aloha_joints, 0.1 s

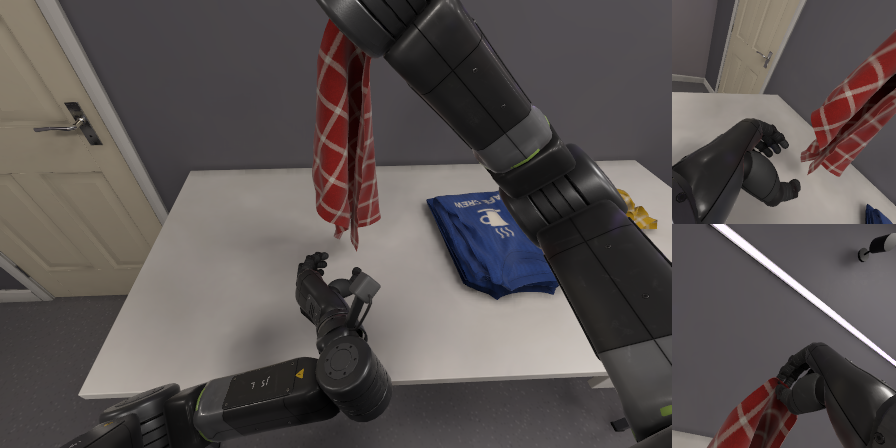R joints 85 12 -48 105 4 -101 57, 554 -50 1403, 74 0 -67, 66 -18 73, 0, tips 15 43 122, 21 57 125, 4 58 125, -13 53 121, -28 55 109. L joints 31 7 -74 119 -41 -108 142, 409 -27 1046, 80 -43 -42, -47 -88 0, 49, tips 15 -15 124, 21 -79 125, 4 -79 125, -13 -80 121, -28 -82 109. Torso joints 391. Base. Head -3 45. Camera 74 -5 1486, 71 -4 -70, -5 -100 0
[0.543, 0.128, -1.299, 2.085, -0.708, -1.891, 2.482, 0.51, 0.015, -0.015, 0.124, 0.021, -0.079, 0.125, 0.004, -0.079, 0.125, -0.013, -0.080, 0.121, -0.028, -0.082, 0.109, 1.479, 0.204, -0.836, 1.841, 0.069, -1.765, 0.995, 0.00, 0.015, 0.043, 0.122, 0.021, 0.057, 0.125, 0.004, 0.058, 0.125, -0.013, 0.053, 0.121, -0.028, 0.055, 0.109, 0.391, 0.000, 0.000, 0.000, -0.051, 0.780]

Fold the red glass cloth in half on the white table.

[0.543, 0.128, -1.298, 2.085, -0.708, -1.891, 2.482, 0.51, 0.015, -0.015, 0.124, 0.021, -0.078, 0.125, 0.004, -0.079, 0.125, -0.013, -0.080, 0.121, -0.028, -0.082, 0.109, 1.479, 0.204, -0.836, 1.841, 0.069, -1.765, 0.995, 0.00, 0.016, 0.048, 0.120, 0.020, 0.052, 0.123, 0.004, 0.055, 0.123, -0.013, 0.054, 0.121, -0.028, 0.055, 0.109, 0.391, 0.000, 0.000, 0.000, -0.051, 0.781]
